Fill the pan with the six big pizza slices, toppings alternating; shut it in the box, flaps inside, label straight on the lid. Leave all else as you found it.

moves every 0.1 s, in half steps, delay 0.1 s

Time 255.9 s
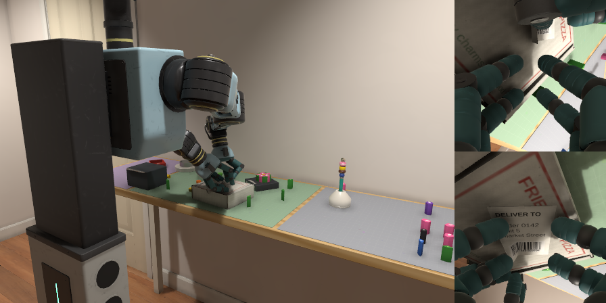C513 R498597550517593468593496538031t519477609i519523609m481523609r481477609e500524494 L498592531562573530565431532012t519514631i519486631m481486631r481514631e400539555

hold
L503498500496500507500
L506498503492500517500
L509498506487500524500
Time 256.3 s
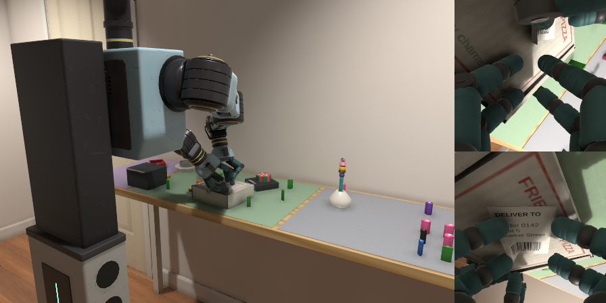C513 R498597550517593468593496538031t519477609i519523609m481523609r481477609e499524494 L498592531560574529566433533012t519514631i519486631m481486631r481514631e401539555

L510500507487500527500
L510500510489500526500
L507500510489500523500
L502498513
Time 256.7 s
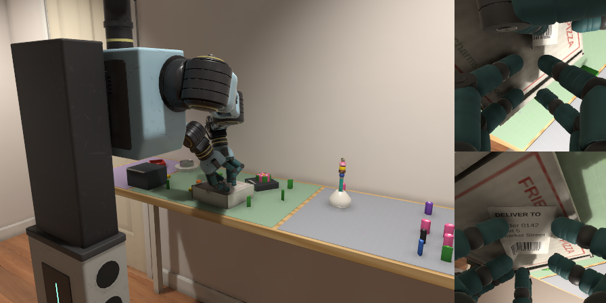C513 R498597550517593468593496538031t519477609i519523609m481523609r481477609e499524494 L499593533549584524575446537012t519514631i519486631m481486631r481514631e405535556

L497498514494500509500
L496498516
L494498517
L496498513
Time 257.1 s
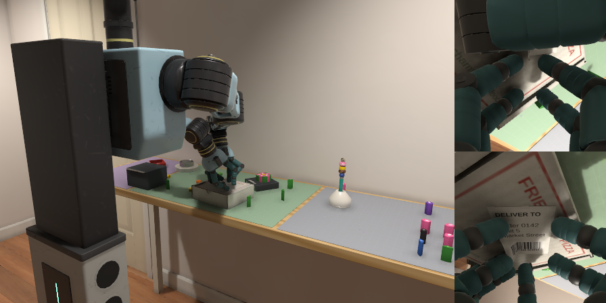C513 R498597550517593468593496538031t519477609i519523609m481523609r481477609e499524494 L499593535544587521578451539012t519514631i519486631m481486631r481514631e407534556

L496500510
hold
L499500501
hold
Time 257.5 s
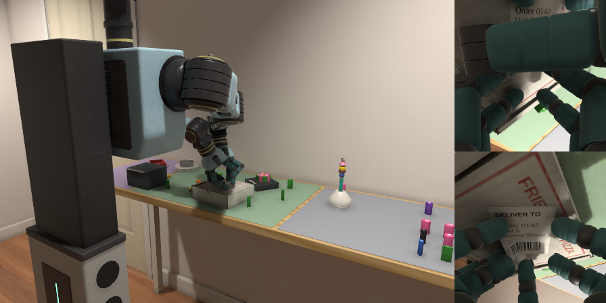C513 R498597550517593468593496538031t519476609i519523609m481523609r481477609e499524494 L498593537544587521578451539012t519514631i519486631m481486631r481514631e405533557

hold
Rt500499501 L501500499t500497499i500504499m500504499r500496499
Lt500493497i500510496m500510496r500490496
L501502499t500497499i500505499m500504499r500496499
Lt500491496i500514494m500513494r500487494
L500502497t500499502i500501502m500501502r500499502
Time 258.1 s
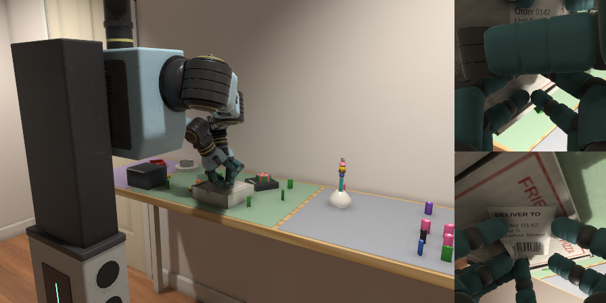C513 R498597550517593468593496538031t519476609i519523609m481523609r481477609e499524494 L498593537544587521578451539000t519509629i519493629m481493629r481507629e405533557

L500502497t500504502i500501502
Li500496501m500500502r500500502
Li500496501m500503501r500497501
Lt500493498i500506498m500507497r500494497
